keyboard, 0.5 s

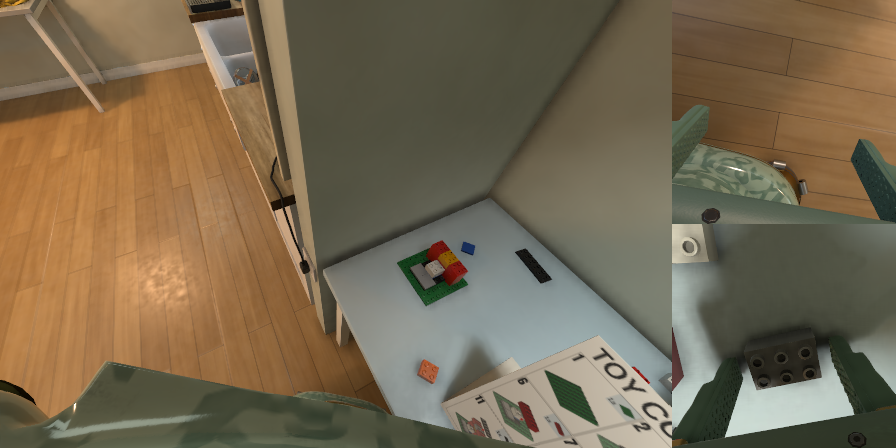R 623 605 -33, 1 100 -1, 56 -1 -83, 68. L -331 850 -145, -33 93 -15, -40 0 92, 110. Base. Camera 1363, 0 81 59, 100 0 0

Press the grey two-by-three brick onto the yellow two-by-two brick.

R> a1 x16
